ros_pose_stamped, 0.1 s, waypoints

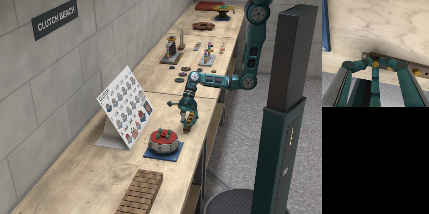R 285 237 888, 0 0 -100, 20 -98 0, 18, tips 0 -17 153, 15 9 153, -15 8 153. Base. Camera -763 1592 1905, 59 -65 -47, -75 -67 -2
pose: {position: {x: 0.2849, y: 0.2365, z: 0.8880}, orientation: {x: 0.995, y: 0.098, z: -0.003, w: 0.002}}
gripper: {position: 0.0175}
thumb: {thumb_x: 0.0000, thumb_y: -0.0166, thumb_z: 0.1528}
index: {index_x: 0.0153, index_y: 0.0089, index_z: 0.1529}
middle: {middle_x: -0.0147, middle_y: 0.0085, middle_z: 0.1532}
base: {forward: 0.0000, left: 0.0000, turn_left: 0.000}

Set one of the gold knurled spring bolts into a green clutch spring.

pose: {position: {x: 0.2851, y: 0.2368, z: 0.8868}, orientation: {x: 0.995, y: 0.097, z: -0.003, w: 0.001}}
gripper: {position: 0.0010}
thumb: {thumb_x: 0.0000, thumb_y: -0.0103, thumb_z: 0.1496}
index: {index_x: 0.0067, index_y: 0.0043, index_z: 0.1481}
middle: {middle_x: -0.0050, middle_y: 0.0029, middle_z: 0.1483}
